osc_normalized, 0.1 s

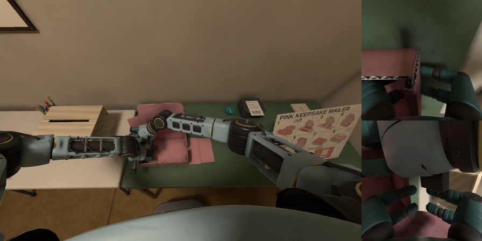R 461 164 87, 5 67 -74, 6 74 67, 14, tips 19 -15 109, 19 15 109, -19 15 109, -19 -15 109. L 398 156 9, 17 -3 -99, 11 99 -1, 4, tips 19 2 105, 19 -18 108, -19 -17 106, -19 3 104. Base. Head -8 55. Camera 125 -9 702, 57 -8 -82, -14 -99 0

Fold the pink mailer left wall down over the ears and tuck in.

[0.001, 0.003, -0.028, 0.000, 0.000, 0.000, 0.74, 0.000, 0.000, 0.000, 0.000, 0.000, 0.000, 0.000, 0.000, 0.000, 0.000, 0.000, 0.000, 0.000, 0.000, 0.000, 0.000, 0.000, 0.000, 1.00, 0.000, 0.006, 0.000, 0.000, 0.000, 0.000, 0.000, -0.008, -0.001, 0.000, 0.006, 0.000, 0.000, 0.000, 0.000, 0.000, 0.000]
